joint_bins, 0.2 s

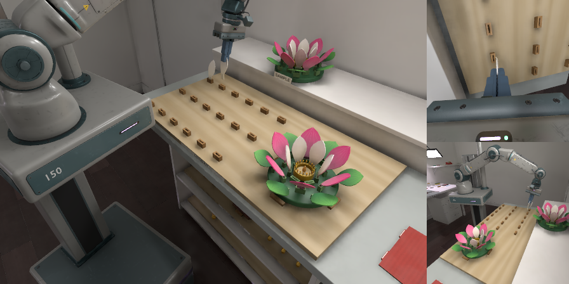R joints -78 61 13 61 -9 73 105, 118 617 137, -5 -22 -97, -26 -94 22, 1. Torso joints 572. Base. Camera 689 -186 549, -48 61 -63, 79 61 -2

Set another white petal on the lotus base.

138 112 125 145 137 126 142 0 128 128 128 128
